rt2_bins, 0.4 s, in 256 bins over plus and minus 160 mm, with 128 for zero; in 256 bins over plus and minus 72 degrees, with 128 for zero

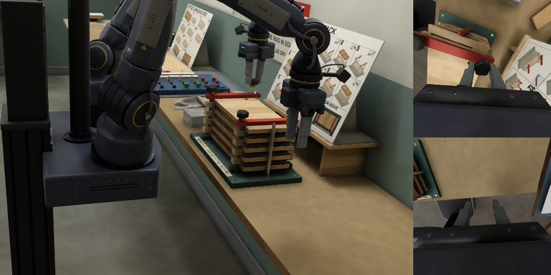R 398 -391 224, 0 0 -100, 0 -100 0, 42. L 524 125 215, 0 0 -100, 97 26 0, 30. Base. Camera -149 -1287 606, 33 87 -36, 94 -32 8

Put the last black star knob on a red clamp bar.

0 128 128 128 128 128 128 158 135 127 116 128 128 128 255 128 128 128
